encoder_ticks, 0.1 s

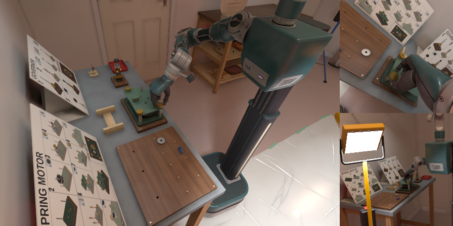R joints 33 58 -51 135 32 -78 55, 429 -138 95, -1 0 -100, 98 17 -1, 15, tips 17 25 124, 15 66 125, 7 45 70, -10 43 61, -22 41 55. Torso joints 769. Base. Camera 658 470 671, -30 -65 -70, -93 36 7
2421,2707,1466,3581,2408,1161,2675,15,17,25,124,15,66,125,7,45,70,-10,43,61,-22,41,55,769,0,0,2048

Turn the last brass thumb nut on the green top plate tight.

2422,2707,1466,3581,2408,1160,2675,19,10,23,124,21,69,125,7,45,70,-10,42,61,-21,41,55,769,0,0,2048
